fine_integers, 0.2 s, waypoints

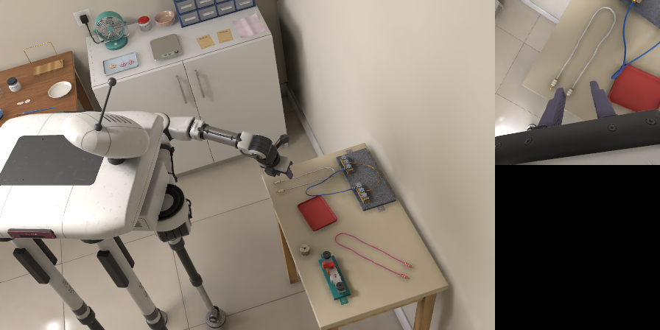R 543 336 101, 23 26 -94, 91 -40 11, 40. Base. Camera 809 -920 1623, -20 64 -75, 98 12 -16
54324,33563,10063,-25055,-16691,-5152,3975,0,0,0

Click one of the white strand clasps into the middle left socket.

54251,33570,9573,-25432,-16079,-4704,3975,-18,0,-1
